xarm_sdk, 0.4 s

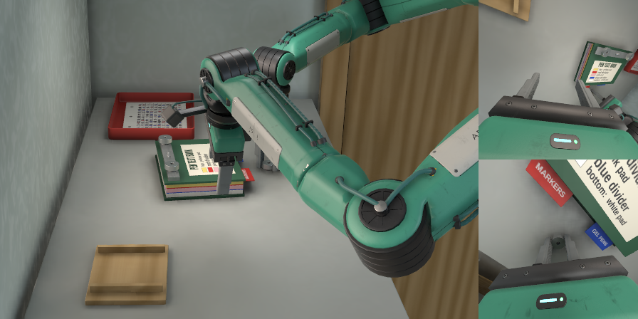R 518 -254 16, 0 0 -100, 92 -39 0, 26. L 605 29 122, 9 -37 -93, 22 -90 38, 75. Base. Camera 538 1274 668, 2 -92 -39, -100 -4 3
right.set_servo_cartesian([518.0, -254.1, 16.5, -179.9, -0.3, 66.8])
right.set_gripper_position(204)
left.set_servo_cartesian([605.1, 29.2, 122.2, 157.7, 0.1, 13.5])
left.set_gripper_position(580)
base.move(0.0, 0.0, 0.0)

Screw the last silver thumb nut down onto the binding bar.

right.set_servo_cartesian([527.0, -252.1, 79.2, -180.2, -0.1, 92.8])
right.set_gripper_position(157)
left.set_servo_cartesian([605.0, 29.3, 122.3, 157.7, 0.1, 13.5])
base.move(0.0, 0.1, 0.0)
